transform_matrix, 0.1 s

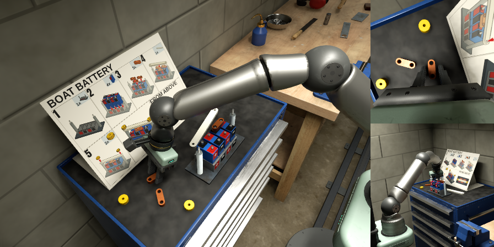R 620 379 976, 8 29 -95, 97 -26 0, 31. Camera 269 608 1603, 47 -51 -72, -78 -63 -7
matrix: 0.250 0.965 0.077 0.620 0.921 -0.262 0.290 0.379 0.300 -0.002 -0.954 0.976; gripper: 0.031

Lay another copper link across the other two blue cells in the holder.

matrix: 0.250 0.965 0.077 0.619 0.921 -0.262 0.290 0.380 0.300 -0.001 -0.954 0.976; gripper: 0.000
